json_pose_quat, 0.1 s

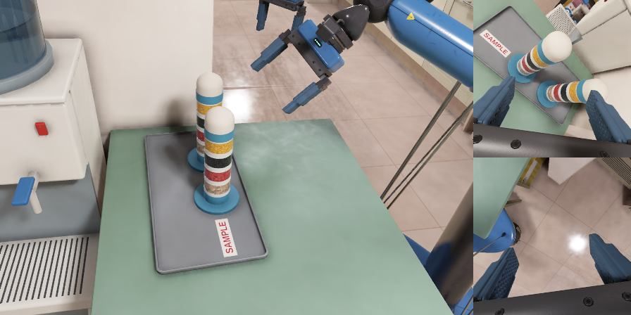R 535 -105 208, 7 5 -100, 97 -24 6, 94. L 433 281 261, 61 36 -71, 78 -44 44, 94. Base. Camera 285 931 625, 24 -74 -63, -93 -35 6
{"right": {"position": [0.535, -0.105, 0.208], "rotation": [0.005, 0.787, 0.615, 0.043], "gripper": 0.094}, "left": {"position": [0.433, 0.281, 0.261], "rotation": [0.027, 0.759, 0.526, 0.381], "gripper": 0.094}, "base": [0.000, 0.000, 0.000]}

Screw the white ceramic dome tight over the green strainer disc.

{"done": true}
